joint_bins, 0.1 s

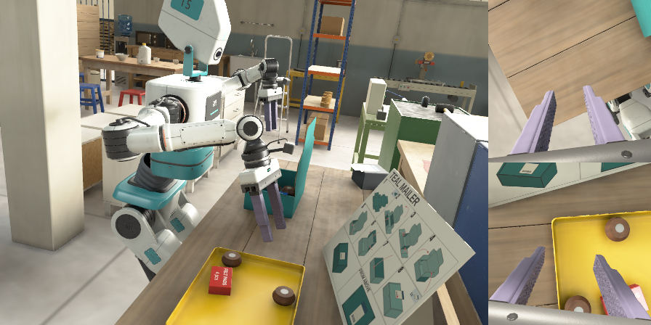R joints 88 89 -76 105 -99 83 -147, 454 -514 116, 35 -11 -93, -28 -96 0, 69. L joints 114 77 -83 131 -71 101 -143, 332 289 182, 16 -6 -99, -35 -94 0, 40. Torso joints 251. Base. Camera 512 -1401 579, -16 94 -32, 98 20 9

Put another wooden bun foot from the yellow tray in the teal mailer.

124 125 127 110 127 119 117 138 128 128 128 128 128 128 128 79 128 128 128 128
